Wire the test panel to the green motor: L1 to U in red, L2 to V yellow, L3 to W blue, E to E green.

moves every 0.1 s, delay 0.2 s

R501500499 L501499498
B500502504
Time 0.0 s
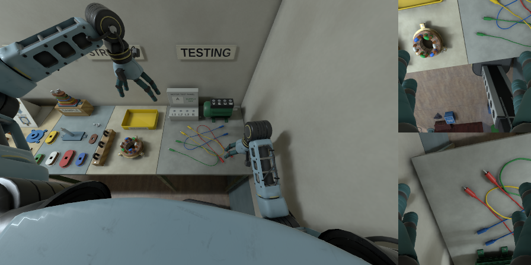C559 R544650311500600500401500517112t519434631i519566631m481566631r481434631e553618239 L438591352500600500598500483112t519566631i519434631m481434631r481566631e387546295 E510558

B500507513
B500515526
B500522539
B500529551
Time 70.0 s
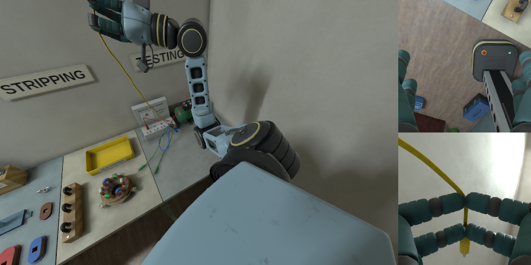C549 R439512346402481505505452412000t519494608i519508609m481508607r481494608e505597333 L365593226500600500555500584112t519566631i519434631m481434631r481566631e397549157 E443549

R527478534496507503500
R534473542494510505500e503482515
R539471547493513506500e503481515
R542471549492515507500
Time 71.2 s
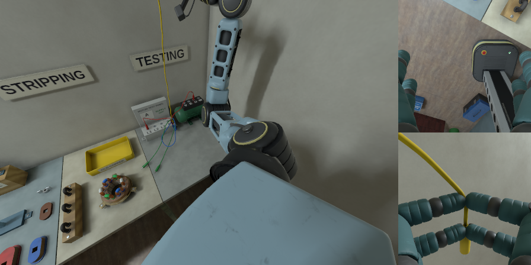C549 R472492387417471547482434427000t519494608i519508609m481508607r481494608e511582345 L365593226500600500555500584112t519566631i519434631m481434631r481566631e397549157 E443549

R523493521496510504500
R519495516497508503500
R513496510
hold
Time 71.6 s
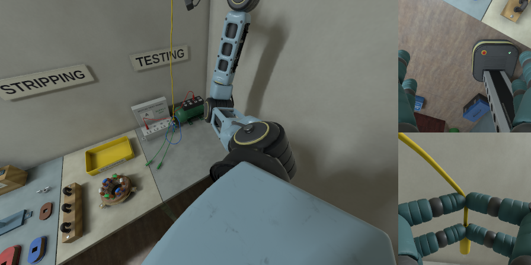C549 R480489395424470557477430433000t519494608i519508609m481508607r481494608e513579347 L365593226500600500555500584112t519566631i519434631m481434631r481566631e397549157 E443549

hold
hold
hold
hold
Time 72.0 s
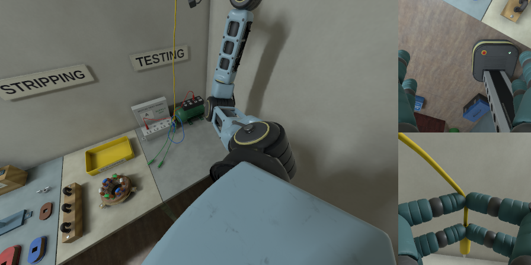C549 R482489397425470559476429434000t519494608i519508609m481508607r481494608e514579347 L365593226500600500555500584112t519566631i519434631m481434631r481566631e397549157 E443549

hold
R501499498
R501499497
hold
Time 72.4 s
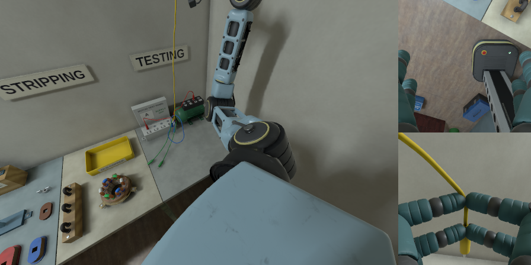C549 R482488397425470559476429434000t519494608i519508609m481508607r481494608e514579347 L365593226500600500555500584112t519566631i519434631m481434631r481566631e397549157 E443549

hold
hold
hold
hold
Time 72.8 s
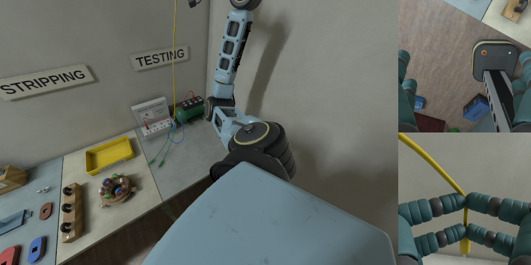C549 R482488396425470559476429434000t519494608i519508609m481508607r481494608e514579347 L365593226500600500555500584112t519566631i519434631m481434631r481566631e397549157 E443549

R504492498
R507483497
R511470496
R514460495
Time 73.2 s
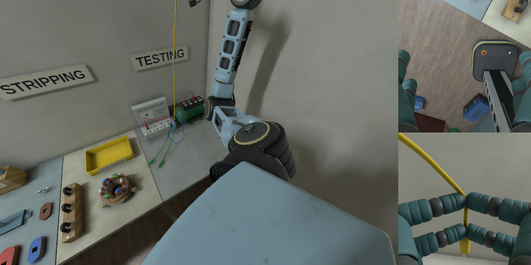C549 R482487396425470559476429434000t519494608i519508609m481508607r481494608e514577348 L365593226500600500555500584112t519566631i519434631m481434631r481566631e397549157 E443549

R516457495e509462511
R515460495e510463509
R512469496e507470506
R509477497
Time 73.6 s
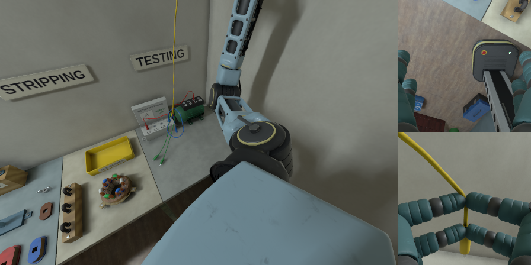C549 R487473395425470559476429434000t519494608i519508609m481508607r481494608e518566352 L365594226500600500555500584112t519566631i519434631m481434631r481566631e397549157 E443549

R506486498
hold
hold
hold
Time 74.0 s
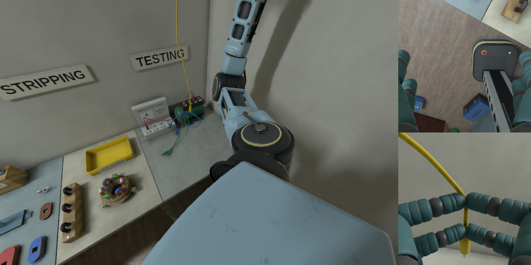C549 R488469395425470559476429434000t519494608i519508609m481508607r481494608e520560353 L365593226500600500555500584112t519566631i519434631m481434631r481566631e397549157 E443549

hold
hold
hold
hold
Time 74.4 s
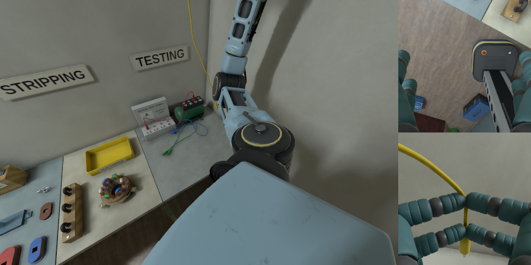C549 R488469395425470559476429434000t519494608i519508609m481508607r481494608e520560353 L365593226500600500555500584112t519566631i519434631m481434631r481566631e397549157 E443549

hold
hold
hold
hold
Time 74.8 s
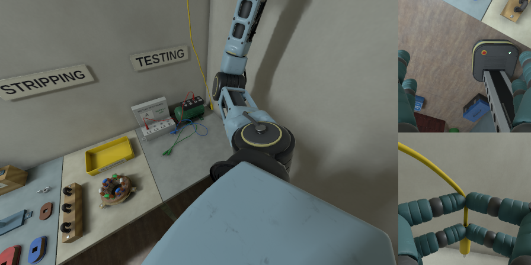C549 R488469395425470559476429434000t519494608i519508609m481508607r481494608e520560353 L365593226500600500555500584112t519566631i519434631m481434631r481566631e397549157 E443549

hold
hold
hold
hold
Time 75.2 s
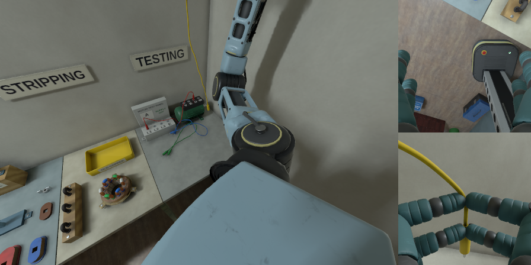C549 R488469395425470559476429434000t519494608i519508609m481508607r481494608e520560353 L365593226500600500555500584112t519566631i519434631m481434631r481566631e397549157 E443549

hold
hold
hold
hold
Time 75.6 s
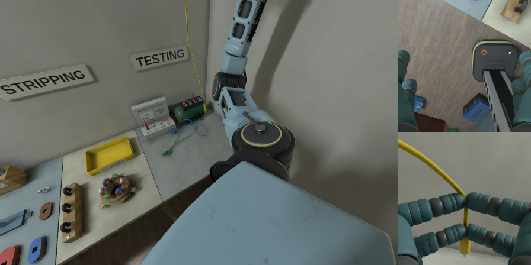C549 R488469395425470559476429434000t519494608i519508609m481508607r481494608e520560353 L365593226500600500555500584112t519566631i519434631m481434631r481566631e397549157 E443549

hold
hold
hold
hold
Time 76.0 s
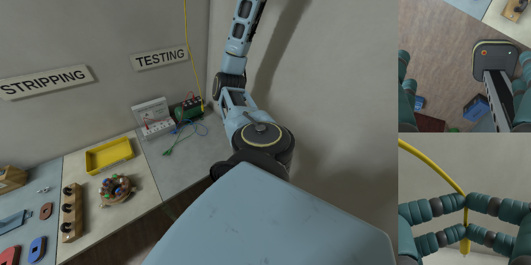C549 R488469395425470559476429434000t519494608i519508609m481508607r481494608e520560353 L365593226500600500555500584112t519566631i519434631m481434631r481566631e397549157 E443549

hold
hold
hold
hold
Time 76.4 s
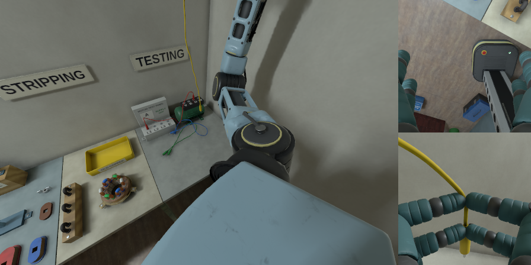C549 R488469395425470559476429434000t519494608i519508609m481508607r481494608e520560353 L365593226500600500555500584112t519566631i519434631m481434631r481566631e397549157 E443549

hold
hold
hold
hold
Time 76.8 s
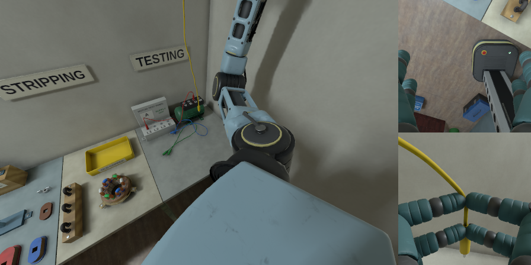C549 R488469395425470559476429434000t519494608i519508609m481508607r481494608e520560353 L365593226500600500555500584112t519566631i519434631m481434631r481566631e397549157 E443549

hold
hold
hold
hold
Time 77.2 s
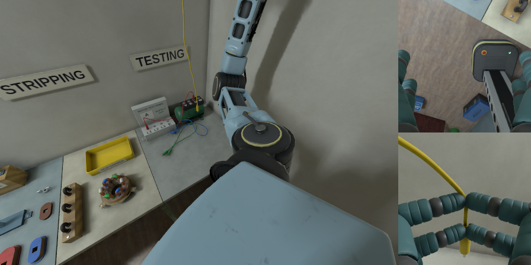C549 R488469395425470559476429434000t519494608i519508609m481508607r481494608e520560353 L365593226500600500555500584112t519566631i519434631m481434631r481566631e397549157 E443549

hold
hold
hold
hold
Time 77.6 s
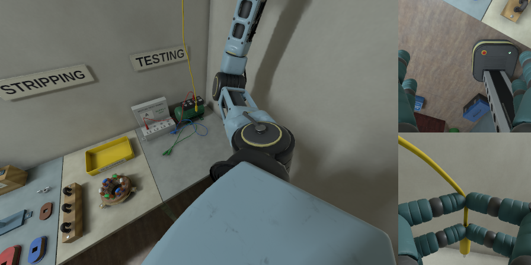C549 R488469395425470559476429434000t519494608i519508609m481508607r481494608e520560353 L365593226500600500555500584112t519566631i519434631m481434631r481566631e397549157 E443549

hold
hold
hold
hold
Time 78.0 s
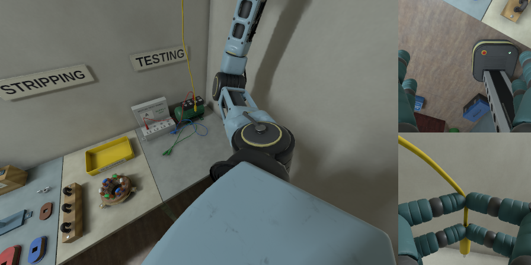C549 R488469395425470559476429434000t519494608i519508609m481508607r481494608e520560353 L365593226500600500555500584112t519566631i519434631m481434631r481566631e397549157 E443549

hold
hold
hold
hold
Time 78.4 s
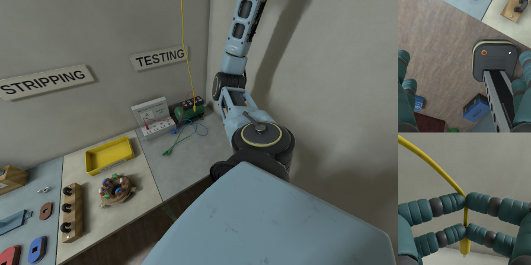C549 R488469395425470559476429434000t519494608i519508609m481508607r481494608e520560353 L365593226500600500555500584112t519566631i519434631m481434631r481566631e397549157 E443549

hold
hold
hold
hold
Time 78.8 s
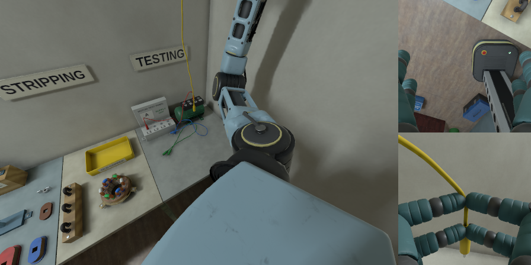C549 R488469395425470559476429434000t519494608i519508609m481508607r481494608e520560353 L365593226500600500555500584112t519566631i519434631m481434631r481566631e397549157 E443549

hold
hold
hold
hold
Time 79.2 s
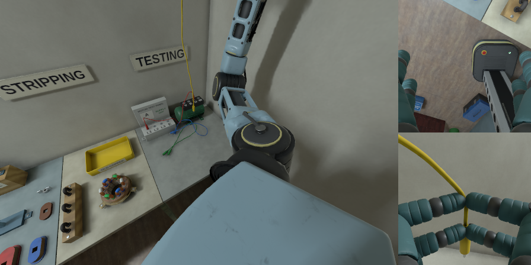C549 R488469395425470559476429434000t519494608i519508609m481508607r481494608e520560353 L365593226500600500555500584112t519566631i519434631m481434631r481566631e397549157 E443549

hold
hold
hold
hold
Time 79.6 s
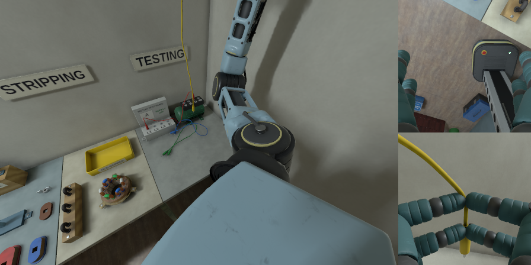C549 R488469395425470559476429434000t519494608i519508609m481508607r481494608e520560353 L365593226500600500555500584112t519566631i519434631m481434631r481566631e397549157 E443549

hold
R501500497
R502504493499497501500
R503510487498495502500
R504517481497491503500
R504522477495489504500
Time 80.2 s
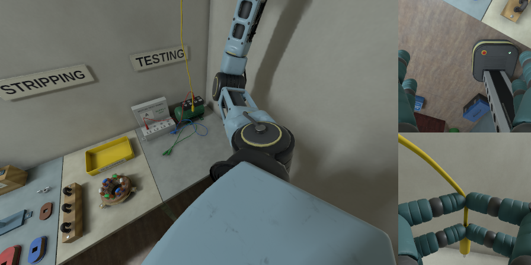C549 R489469394425470558478428434000t519494608i519508609m481508607r481494608e519561353 L365593226500600500555500584112t519566631i519434631m481434631r481566631e397549157 E443549

R504528472494487505500
R504534469492485505500
R504540466491482506500
R503546464489481506500
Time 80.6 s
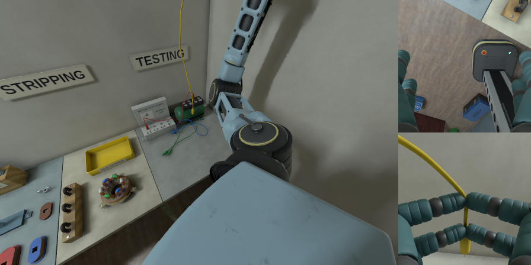C549 R489477386420468551489424436000t519494608i519508609m481508607r481494608e515569351 L365593226500600500555500584112t519566631i519434631m481434631r481566631e397549157 E443549

R502550464488480506500
R501554465487479505500e471536477
R499556467486479505500e473537474
R497558470485480504500e483543470
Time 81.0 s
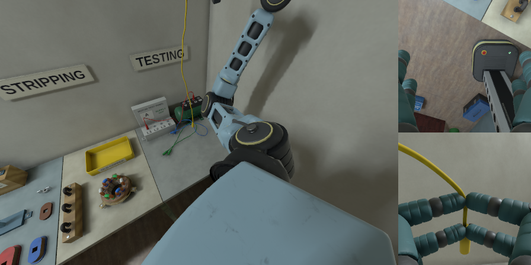C549 R490492375413467537507417445000t519494608i519508609m481508607r481494608e508581345 L365593226500600500555500584112t519566631i519434631m481434631r481566631e397549157 E443549

R495560473484480504500e496549465
R494562475483481503500e501551459
R493564478482481502500e505551453
R491565481481482502500e505548448
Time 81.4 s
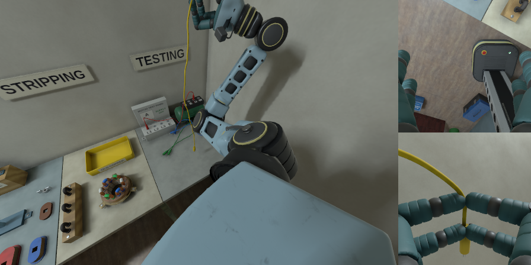C549 R489510366408467523523410462000t519494608i519508609m481508607r481494608e504595334 L365593226500600500555500584112t519566631i519434631m481434631r481566631e397549157 E443549

R488567485480483501500
R486568488480484500500e504538442
R484569491479485500500e508532441
R483569494479487499500
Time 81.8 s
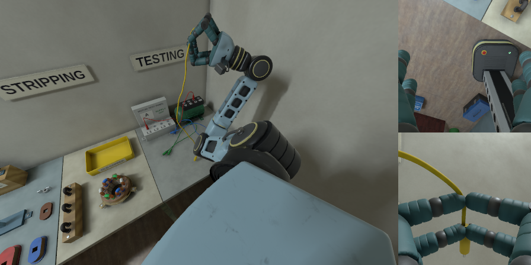C549 R485531360406468512530406487000t519494608i519508609m481508607r481494608e504610317 L365593226500600500555500584112t519566631i519434631m481434631r481566631e397549157 E443549

R481569498478489499500
R479569501477490498500
R477568505477491497500e510511459
R475567508476493497500e511509466
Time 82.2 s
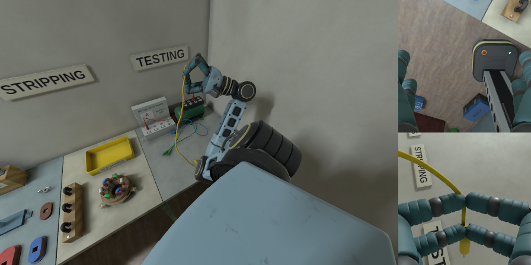C549 R479554358405470506530406513000t519494608i519508609m481508607r481494608e505617299 L365594226500600500555500584112t519566631i519434631m481434631r481566631e397549157 E443549

R474566511476495497500e508506472
R473565513475496497500e501502478
R471562515475498497500e496499485
R469560517475499496500e493498490
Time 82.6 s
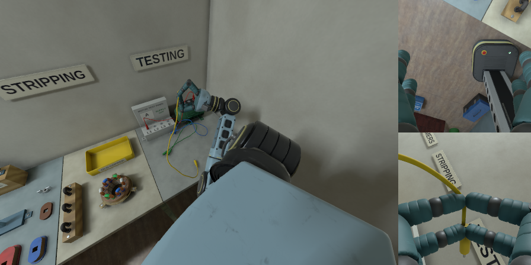C549 R471575361404474505526412540000t519494608i519508609m481508607r481494608e507619289 L365593226500600500555500584112t519566631i519434631m481434631r481566631e397549157 E443549

R468556520475501496500
R468553521475503497500
R468549523475505497500e494499499
R468546523476506498500e498499501
